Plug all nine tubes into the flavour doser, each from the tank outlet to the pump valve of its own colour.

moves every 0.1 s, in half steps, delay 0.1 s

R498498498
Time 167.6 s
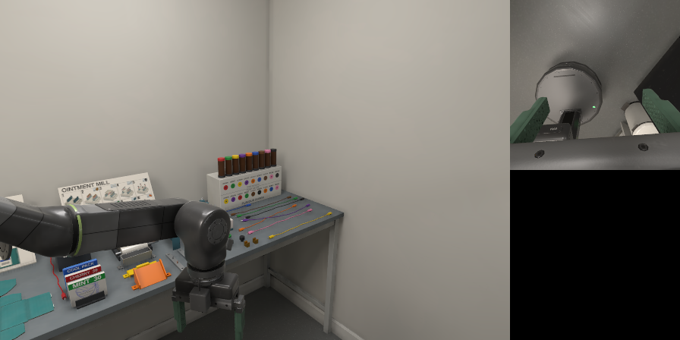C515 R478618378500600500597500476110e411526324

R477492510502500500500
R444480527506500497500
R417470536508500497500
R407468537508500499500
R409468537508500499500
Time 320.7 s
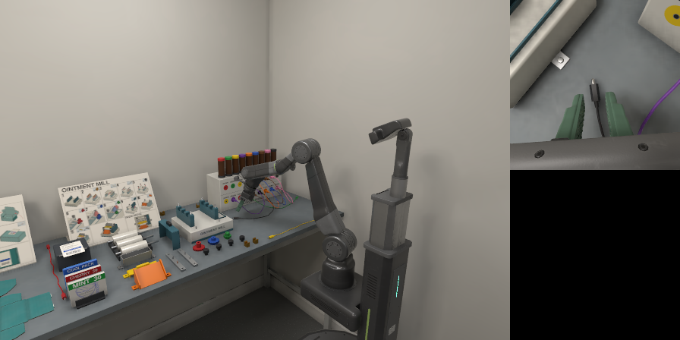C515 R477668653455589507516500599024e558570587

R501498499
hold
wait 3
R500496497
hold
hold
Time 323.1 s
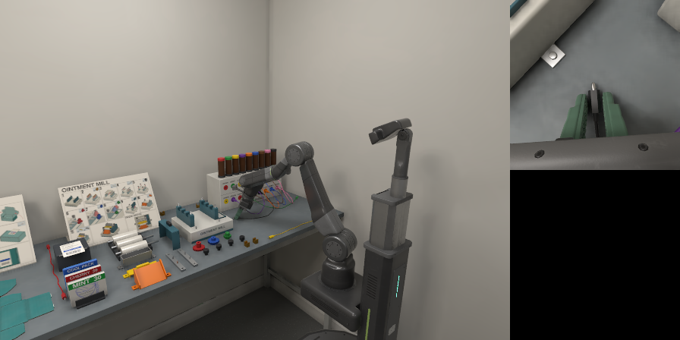C515 R474679653454589503509501600013e551574593

hold
hold
R513460496500506500500
R526420495500510500500
R541402494500512500500
R552408497500516500500
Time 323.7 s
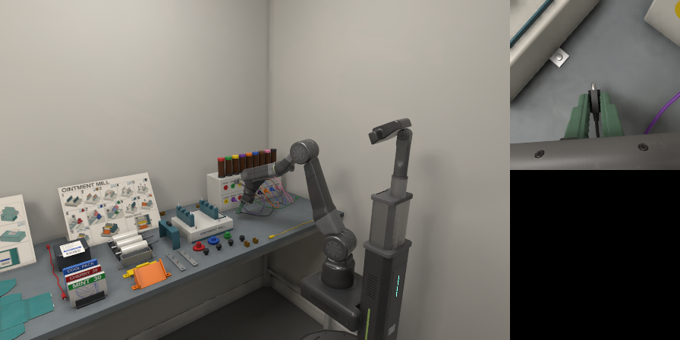C515 R478668653454589506514500599012e556571589

R564414497500516500500
R574424501500516500500
R585440513500516500500
R593454521501516499500
R597468531501516499500
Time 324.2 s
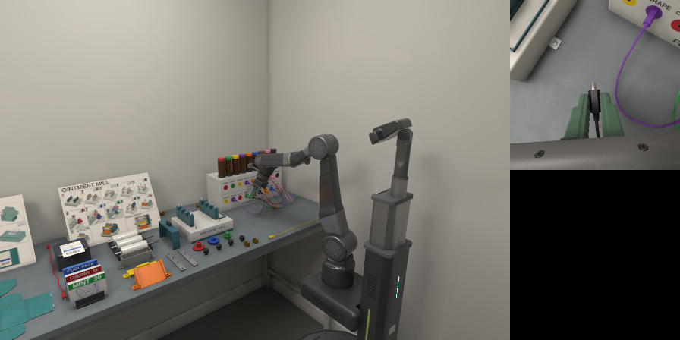C515 R498648654456589513529500596012e574563577

R598482538499516499500
R598492544499516499500
R597496548500516500500
R597498548500516500500
R597498546501516499500
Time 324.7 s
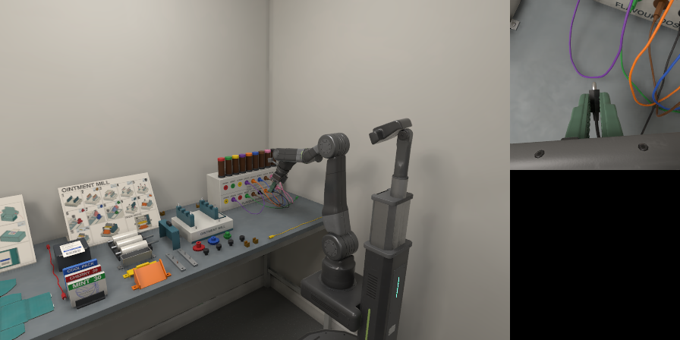C515 R525644666458589519543501590011e583561574

R597498546501516499500
R597498548501516499500
R594496554500516500500
R587494561500516500500
R571492573500516497500
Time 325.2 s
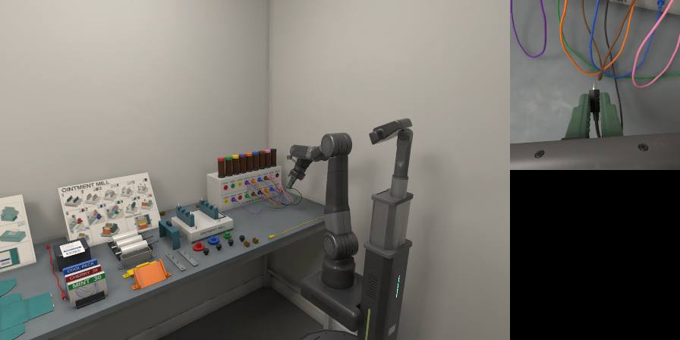C515 R552643680461589526556501583011e587561577

R549490589501518499500
R520486598500518500500
R494484600500516500500
R476486601501516499500
R466490600503516500500
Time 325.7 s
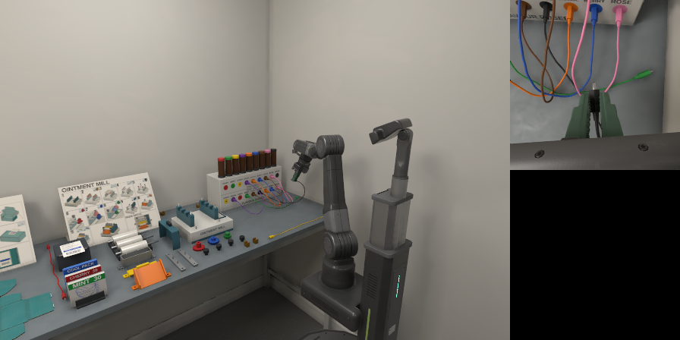C515 R559640707467589531569501573011e585566595

R460500594503516500500
R457510588501516501500
R458522574501512501500
R462526556503508500500
R478516529
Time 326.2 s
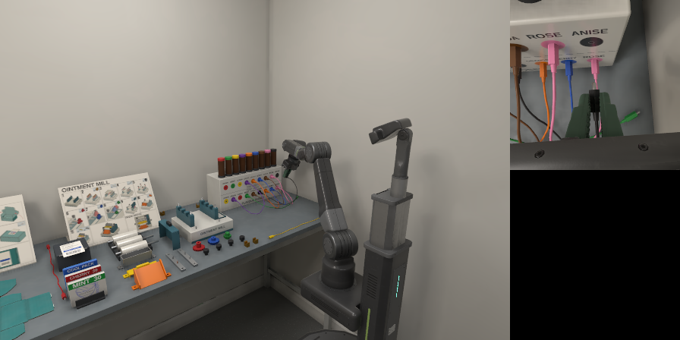C515 R548643731471589535578501563011e577578617

R493504507501502501500
R500496497
R500496494500500500500
hold
R494498503
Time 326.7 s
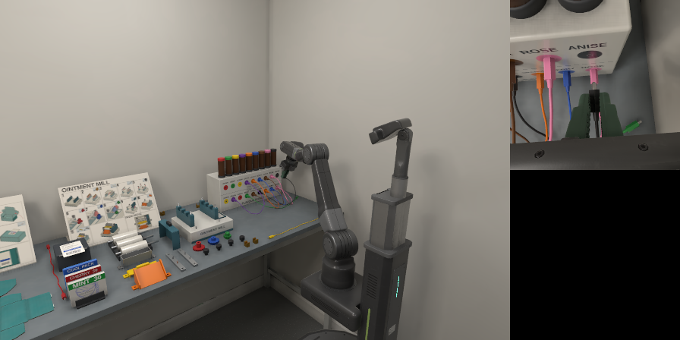C515 R546645733471589536579500562011e575581620

R483496517
R474496525500500497500
R476498524
R481498521
R483498519
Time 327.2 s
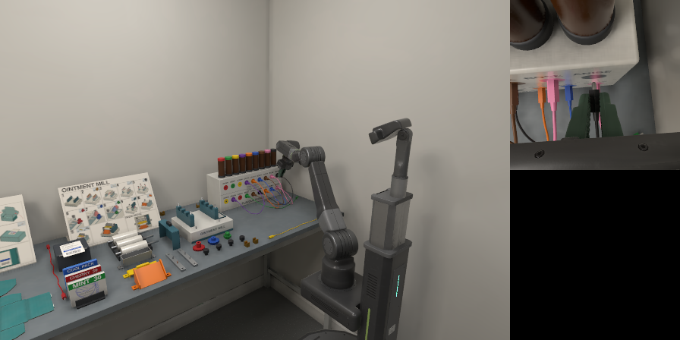C515 R541644739473589536579499562011e571585625

R481498521
R478498524
R477500528507500504500
R483500520511500509500
R484502518517500512500
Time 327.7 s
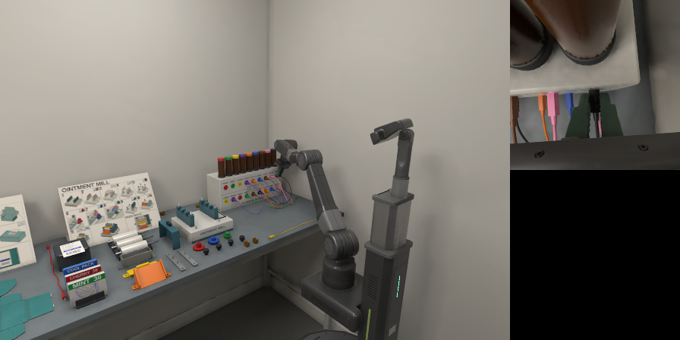C515 R539644742473590534579500562011e569591631

R484502518518500513500
hold
R484502518503500503500
R484500518496500496500
R484498518492500491500
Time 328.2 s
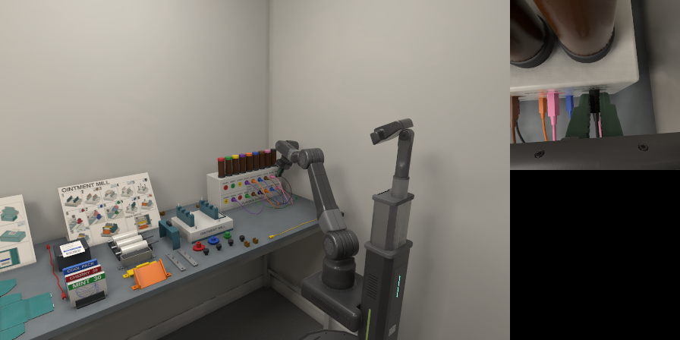C515 R539644742471589536579500562011e570589629

R483498517496500496500
R483500517508500506500
R483500517517500512500
hold
hold
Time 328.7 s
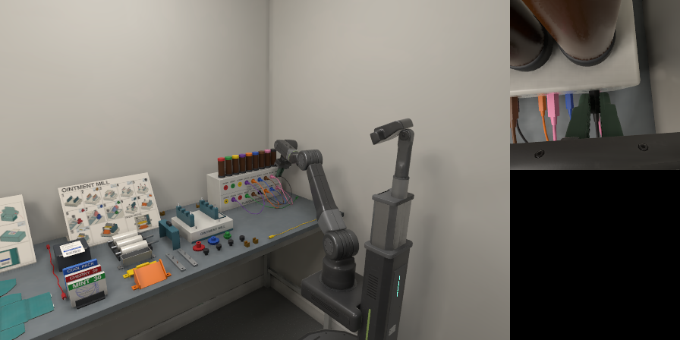C515 R539644742473590534579500562011e569591631

R493498507506500503500
R500498497504500501500
R502498493
R500498494501500501500
hold
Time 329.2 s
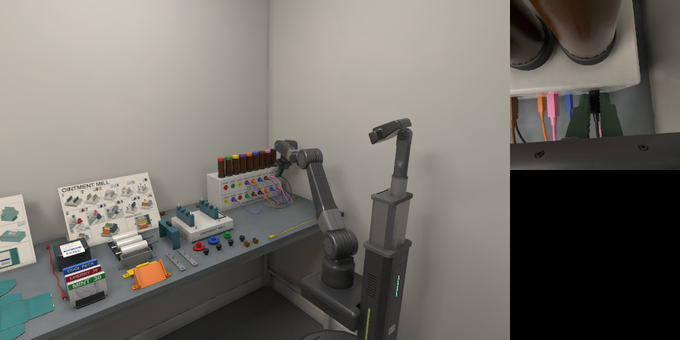C515 R539644742473590535579499562011e570589629

hold
R500498494500498500513
hold
hold
hold
hold
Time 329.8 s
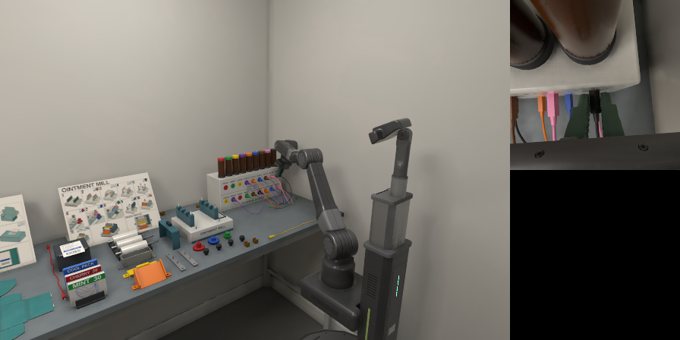C515 R539644742473590535578500562022e570589629

hold
R500494497
R506478489
R515460475500498500500
R518456447500488500500
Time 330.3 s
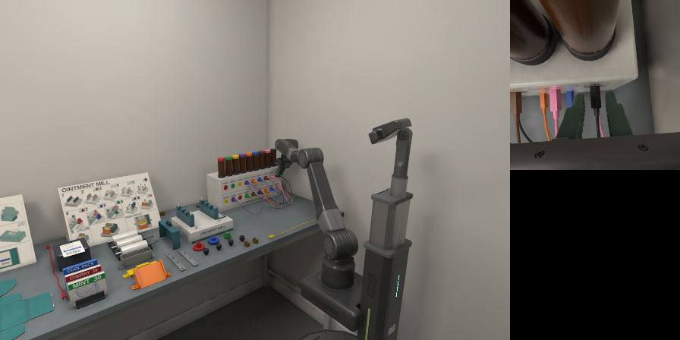C515 R540641740473590535578500562024e570588628

R514464420500474500500
R505480401500468500500
R492494394500468500500
R485504392500468500500
R482508392500466500500
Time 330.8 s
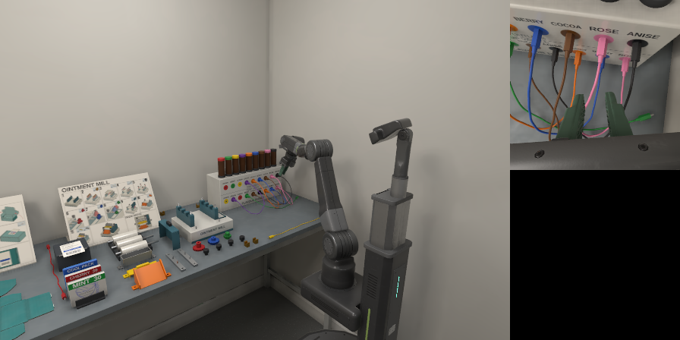C515 R542636716464589527560499580024e576574610

R481510394499466499500
R482510395499466499500
R482510395499466501500
R482510392499468501500
R482510392500468500500
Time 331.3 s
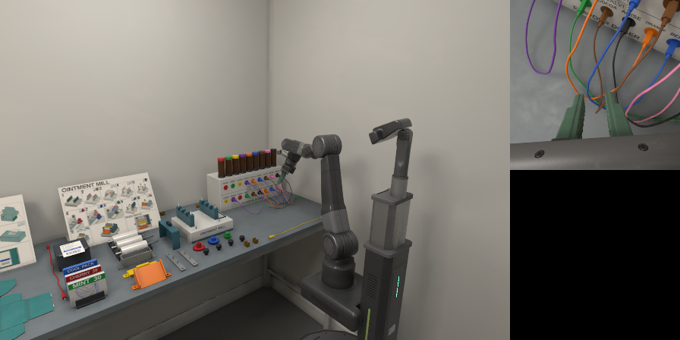C515 R536639684457589513529500596024e582564588

R483510394500466500500
R485510395499466499500
R483510394499466499500
R483512394499466501500
R483512394499468501500
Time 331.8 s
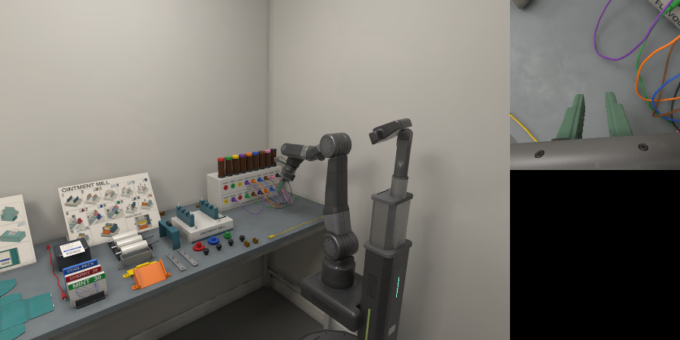C515 R532642657455589501500499600024e586561574

R483516396499468499500
R483522396499466499500
R485528398499466501500
R486534402499468501500
R486540405500468500500
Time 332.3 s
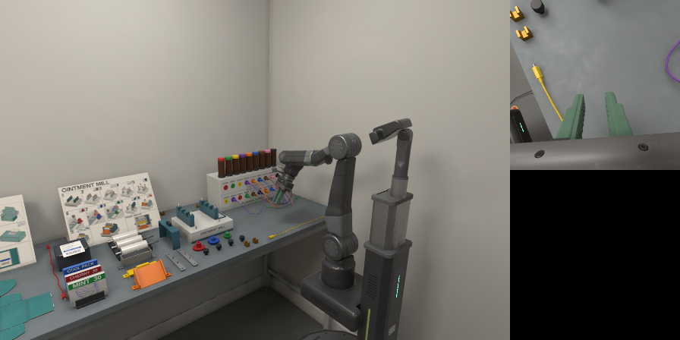C515 R527649629457589486469499595024e592560561

R487546406500466500500
R489552411500466500500
R489554419499470501500
R490552429497474500500
R493546440499480499500
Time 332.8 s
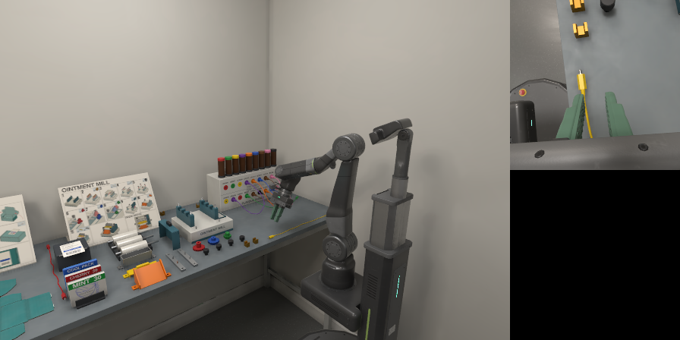C515 R524663604463589474441499581024e595560558

R495526466500488500500
hold
R501500501
hold
hold
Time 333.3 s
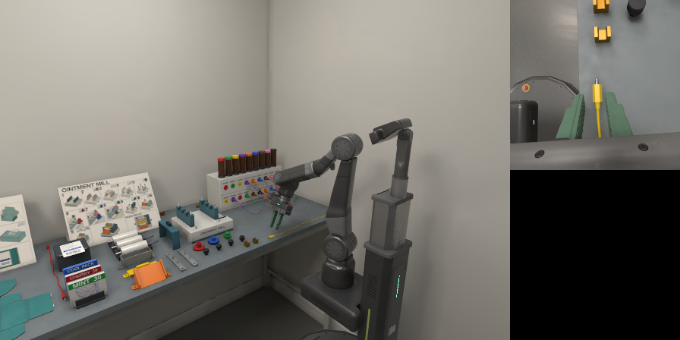C515 R523668598465589471435500576024e593560559

hold
hold
R500500500
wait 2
R494524500500504500500
R490546498500508500500
R490546496
R496536496
R499526499
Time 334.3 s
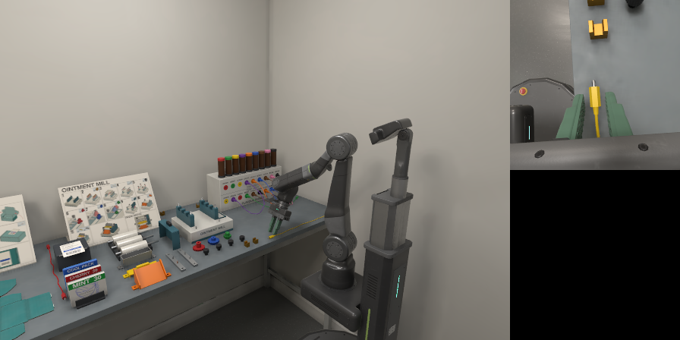C515 R521676597464589472438500579024e587560564

R499518499
hold
hold
R500502500500500500476
hold
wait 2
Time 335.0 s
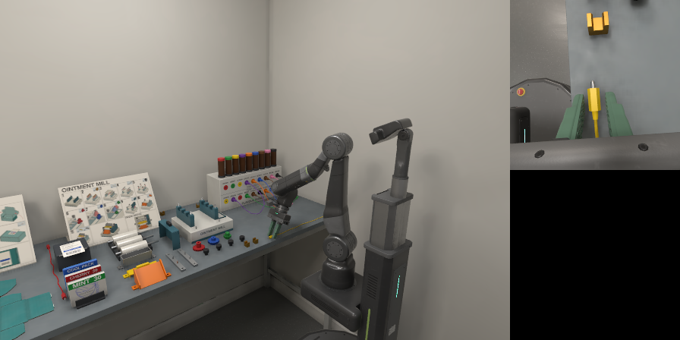C515 R521679597464589472438500579024e585560565

hold
hold
hold
hold
R488474517500510500500
R475446532500522500500
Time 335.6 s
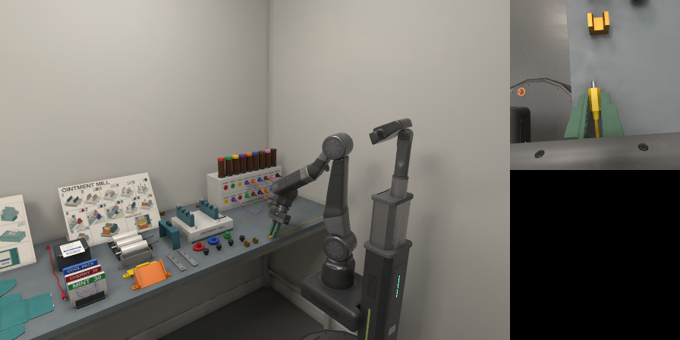C515 R520679598464589472439500579012e585560565

R471438539500530500500
R470442540500534500500
R467448546500536500500
R462454550501536501500
R461462554501536501500
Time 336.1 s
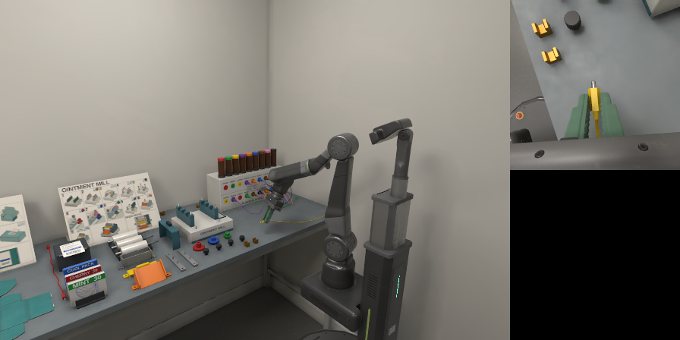C515 R512663610458589484466500594012e590560562

R459468556500536500500
R457476559500536500500
R456482561501534501500
R455490563501536501500
R455496563500536500500
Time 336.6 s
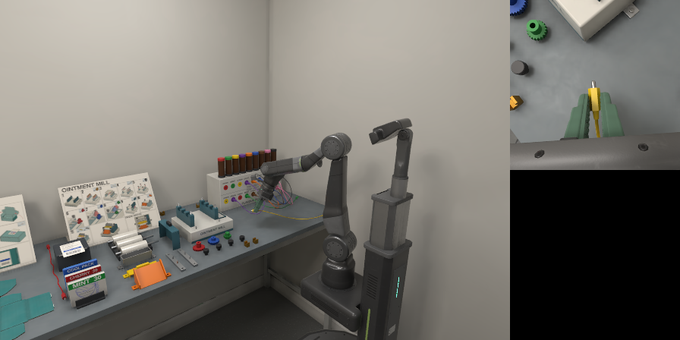C515 R500656626455589500499500600012e584560566

R454500561500536500500
R456502561501536501500
R456504561501536501500
R456504561501536501500
R456504561500536500500
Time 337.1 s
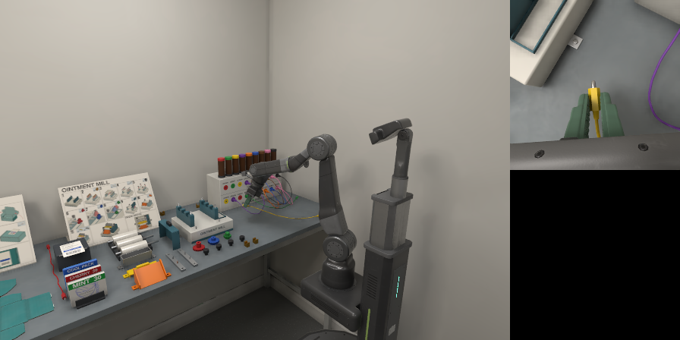C515 R486657645458589517537500593012e569564576

R459506562500536500500
R459508562501536501500
R458510560501536501500
R459514559500536500500
R461520557500534500500
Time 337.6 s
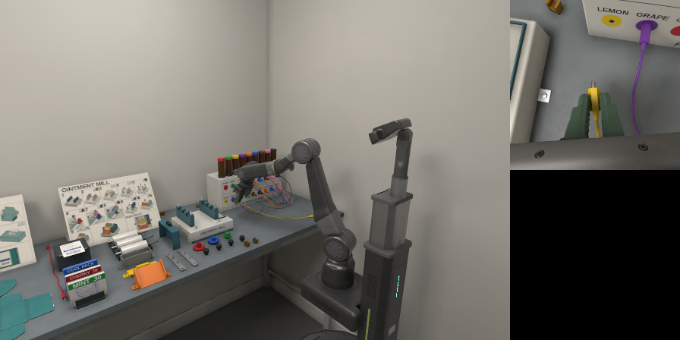C515 R474660663467590529567500575012e554571586

R465528553503530500500
R471534545503524500500
R484522524501514501500
hold
R501496499
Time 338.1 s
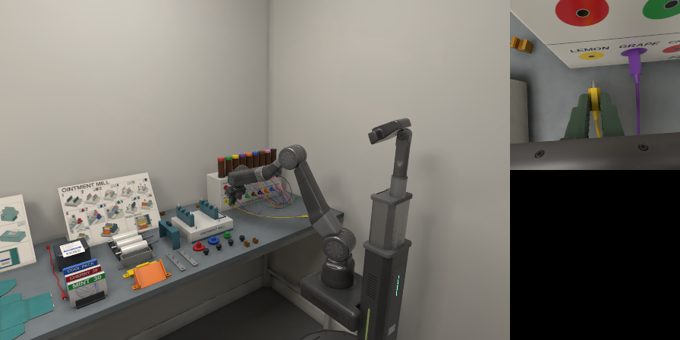C515 R467666672473589536579500561012e544578592

hold
R500498503
R491496514
R481496527
R480498528
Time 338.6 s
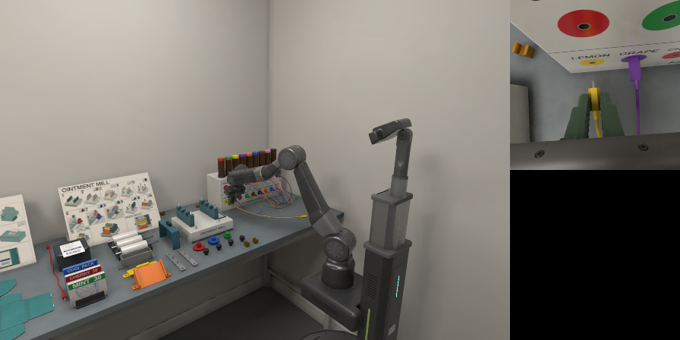C515 R464666675473589536579500561012e542580594

R484498524
R485498522
R484496524
R478498529
R474498533504498504500
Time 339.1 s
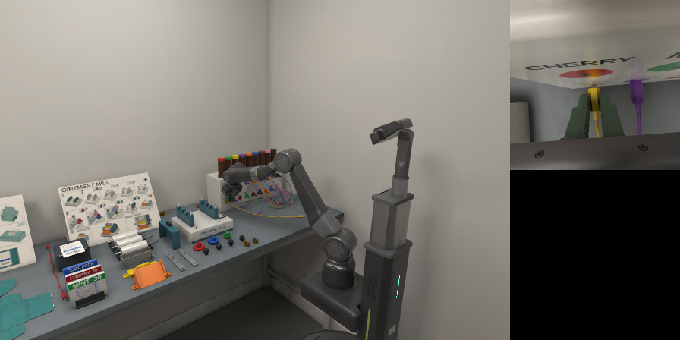C515 R462666679474591534579499561012e538583597

R475500532
R483498522
R493496510507500507500
R501496499506500506500
R504496496
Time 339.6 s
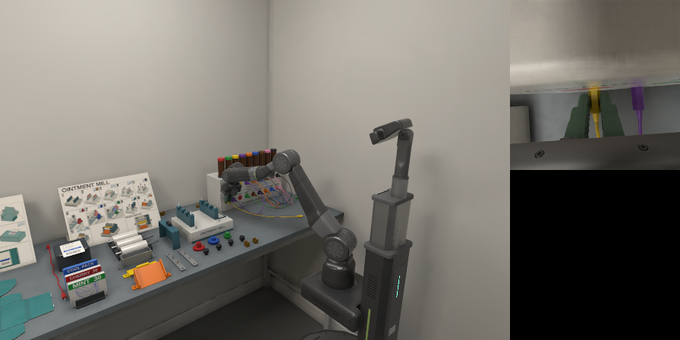C515 R461666680474591533579500562012e538584598

hold
hold
hold
hold
R503496497500500500512
hold
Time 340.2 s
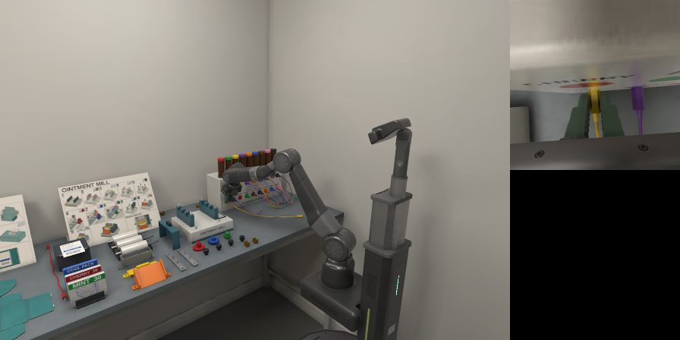C515 R461666680473590534579500562012e538583598

hold
hold
R506488494500500500532
R512470486
R523450475
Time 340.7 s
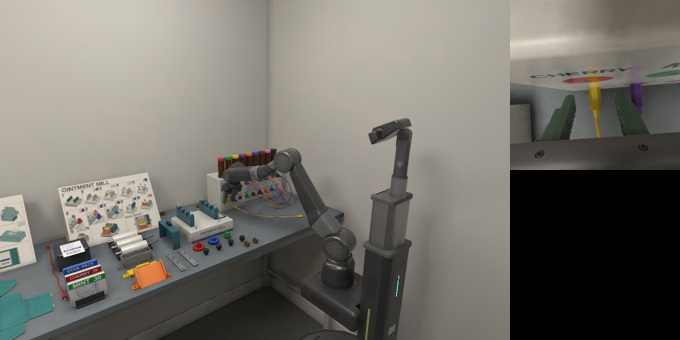C515 R461664679473590534579500562055e539583597

R536440465501500501500
R545432463
R546428467
R546428473500500500500
R547430474
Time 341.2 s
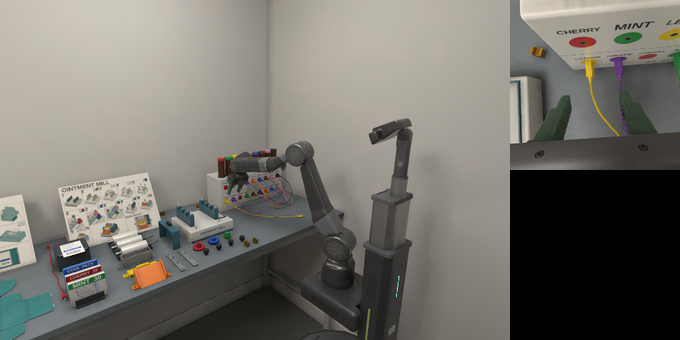C515 R472646670472589535579500562056e551573588

R549438475
R547450477500500500500
R536470482
R519488490
hold
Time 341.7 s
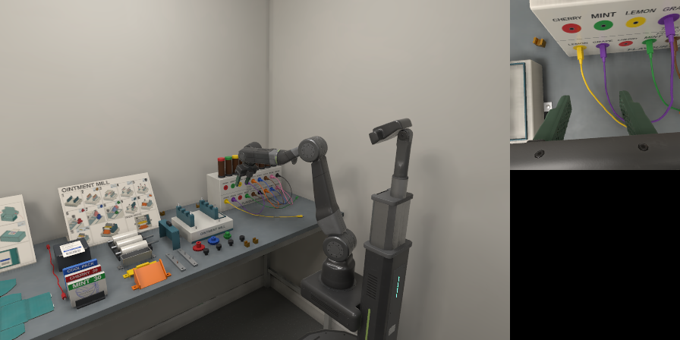C515 R483633664472589535579500562056e564566580

hold
hold
R501498499
hold
R503496497
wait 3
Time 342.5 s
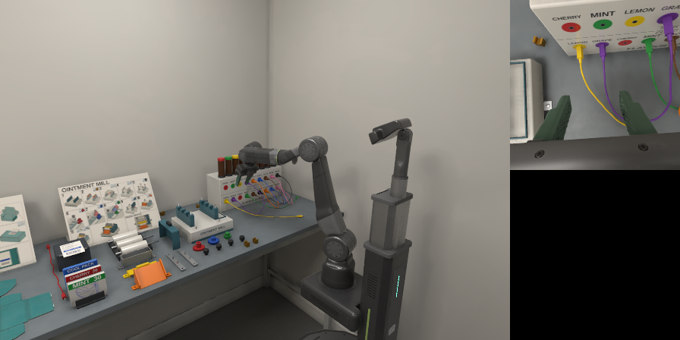C515 R483633664472589535579500562056e564566580

B500502500
B500505500
B500510500
B501516500
B501521500
B501526500
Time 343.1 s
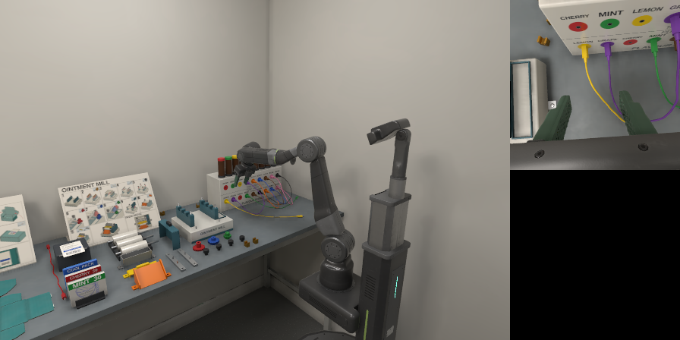C515 R480633662472589535579500562056e560566577

B501530500
B501535500
B501540500
B501544500
B501548501
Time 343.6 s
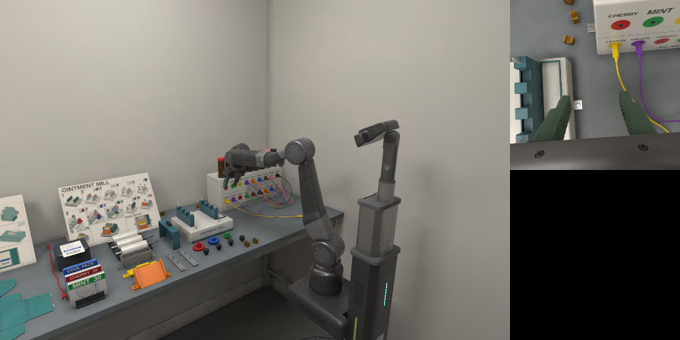C515 R465633652472589535579500562056e546566567

B501552501
B501555500
B502558500
B502562500
B502565500
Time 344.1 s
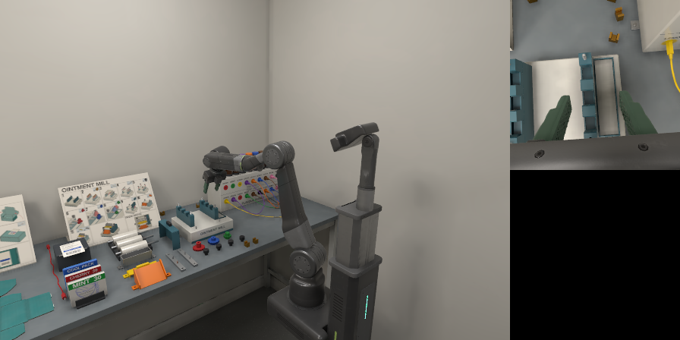C515 R438633632472589535579500562056e516566545

B502567500
B502568501
B502570501
B502571500
B502572500
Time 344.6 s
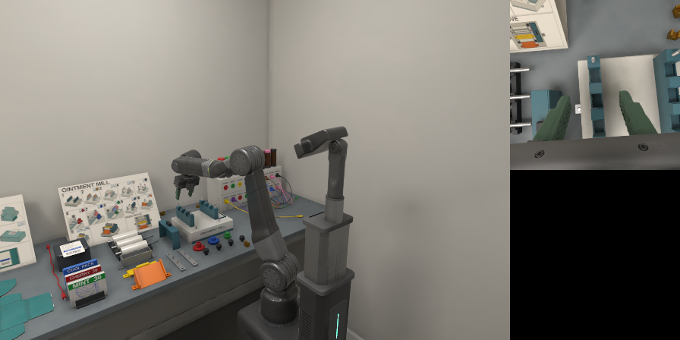C515 R410633612472589535578500562056e491566527

B502572500
B502572500
B502572500
B502572501
B502571501
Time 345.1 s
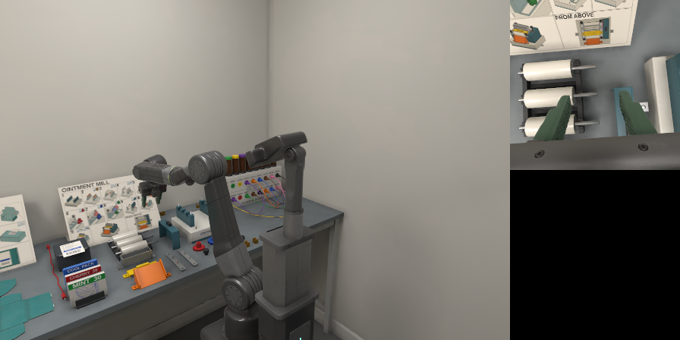C515 R377633588472589535578500562056e458566504

B501569500
B501567500
R504498499501500501500 B502565500
B502563500
B502560500
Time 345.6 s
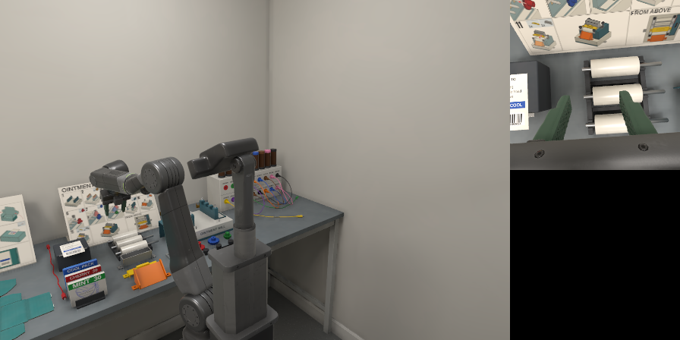C515 R343633564472589535578500562056e422566477

B502556500
B501553500
B501549501
B501545501
B501541500
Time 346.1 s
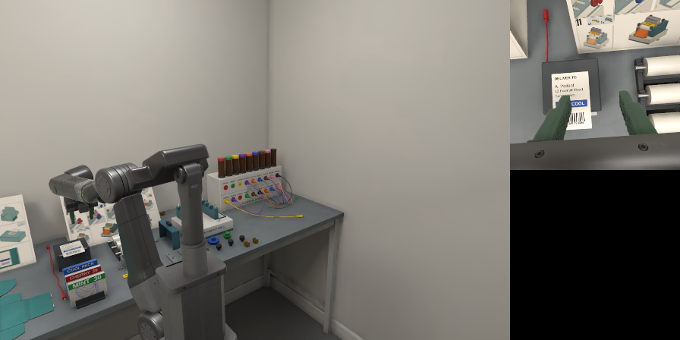C515 R318633546472589535578500562056e399566460

B501537500
B501532500
B501527500
B501522500
B501517500
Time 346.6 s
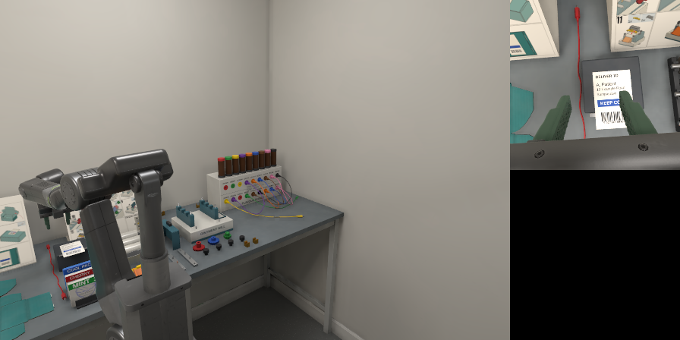C515 R305633536472589535578500562056e387566451

B500512500
B500507500
hold
hold
hold
